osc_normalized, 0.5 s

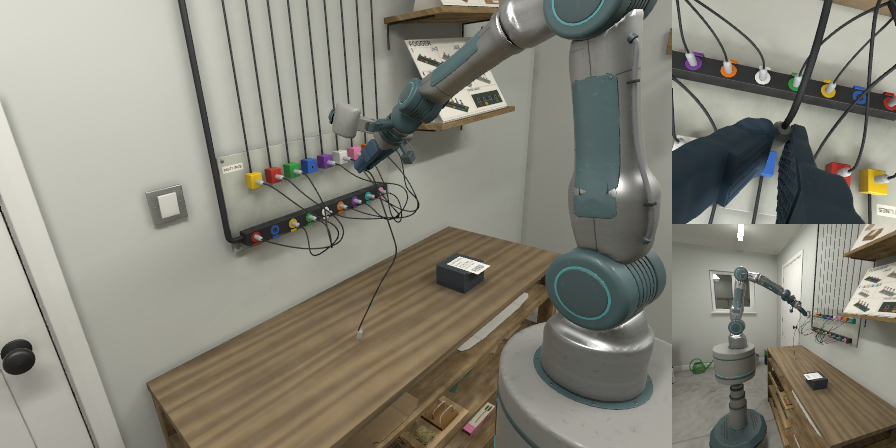R 615 -116 478, 77 -4 -64, 12 99 8, 9. Base. Camera -81 679 716, 67 -66 -35, -72 -69 -9

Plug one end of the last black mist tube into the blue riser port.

[0.659, -0.115, -0.216, -0.081, 0.093, 0.176, 1.00, 0.000, 0.000, 0.000]
